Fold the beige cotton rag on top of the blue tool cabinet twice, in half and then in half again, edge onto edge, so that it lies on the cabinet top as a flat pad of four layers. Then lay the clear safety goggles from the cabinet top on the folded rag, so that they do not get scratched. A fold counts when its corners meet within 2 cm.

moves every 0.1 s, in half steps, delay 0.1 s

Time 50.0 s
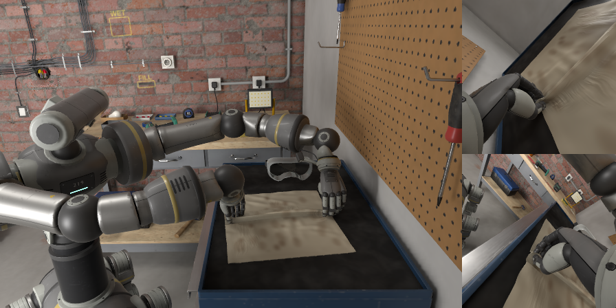C521 R491625446507600506495494600000t514539600i518550604m503550603r490549602l477551592e420588394 L558625452499600498506502600000t514462601i518451605m503454604r489457602l477456592e496577515

Rm500497500r500498500l500498500
Rt501510496i500490497r500498500l500498500
Rm501497499r500498500l500498500
Rt501511496i500489497m501497499r500498500l500498500
Rt501511495i499489496m500496499r500498500
Rl500499500
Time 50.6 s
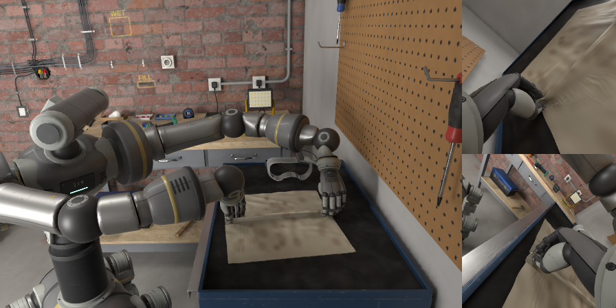C521 R491625446507600507495493600000t514538601i517549605m503547604r490545602l477547592e420589394 L558625452499600498505502600000t514462601i518451605m503454604r489457602l477456592e496577515

Rt501512494i499488495r500498500l500498500
Ri500488496
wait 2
Rt501513494m501496498
R500494506502502500500r500499500 L500494504498500498500
R499474516506504500500i499488495e498484498 L499474512496500498500
R498448528510504499500e498472500 L497446518494500498500
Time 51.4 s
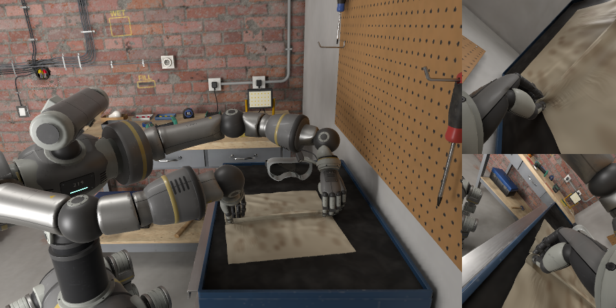C521 R491624447507599508496492600000t514538601i518549605m504547604r490544602l477545592e420587393 L558625453500600497506503600000t514462601i518451605m503454604r489457602l477456592e495576517

R494428536512506499500e496456500 L493426524494500498500r500501500
R494422540514508499500e496458500 L493422526494500500500
R496422540516510499500e496464502 L495422526492500500500
R496420542518508499500e494462504 L495422526492498500500
